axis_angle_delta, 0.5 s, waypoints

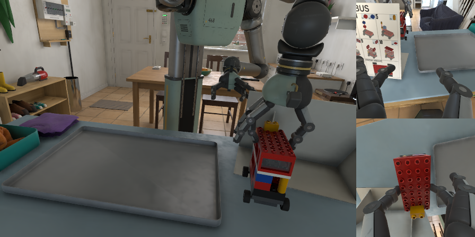R 679 -311 201, -1 -1 -100, -74 -67 1, 57, tips 0 -39 145, 23 78 145, 0 36 147, -23 78 145. L 346 -112 182, 62 -65 -44, -74 -66 -7, 90, tips 0 55 145, 23 -102 129, 0 -52 147, -23 -102 129. Base. Camera 907 -728 410, -76 52 -38, 54 84 6

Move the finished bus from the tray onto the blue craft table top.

right position: 0.0 0.1 0.1; gripper: 4.3; thumb: 0.0 1.9 -0.3; index: 0.0 0.0 0.0; middle: 0.0 -2.8 -0.7; ring: 0.0 0.0 0.0
left position: 0.1 0.1 0.0; gripper: 9.0; thumb: 0.0 0.0 0.0; index: 0.0 0.1 0.0; middle: 0.0 0.0 0.0; ring: 0.0 0.0 0.0
base: 1.3 1.6 0.0
